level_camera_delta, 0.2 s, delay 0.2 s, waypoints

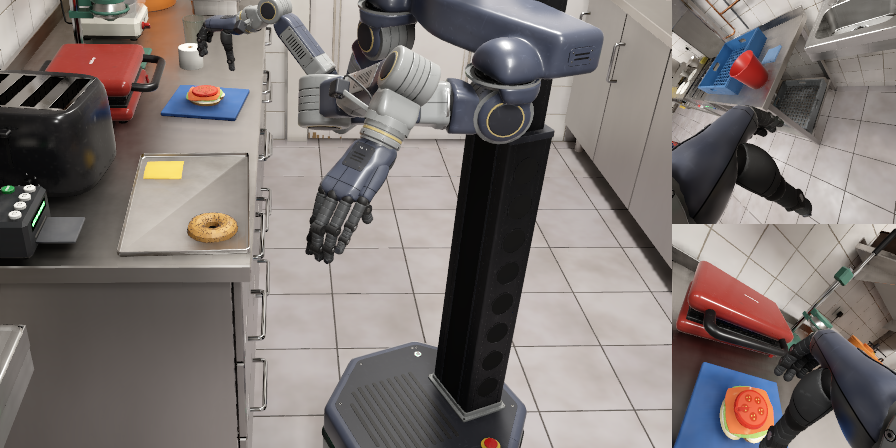R -307 709 1967, -37 91 16, -84 -41 36, 69, tips 8 -23 118, 21 60 126, 4 61 125, -13 74 122, -28 75 109. L 29 598 946, 0 100 0, 65 0 76, 96, tips 15 12 123, 21 -106 124, 4 -106 125, -13 -107 122, -28 -104 102. Base. Camera 861, 2 53 85, 100 -4 0

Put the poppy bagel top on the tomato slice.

R505500485500500500488t507519507i494520500m501481473r502469474l506471485 L500500500 B500500500
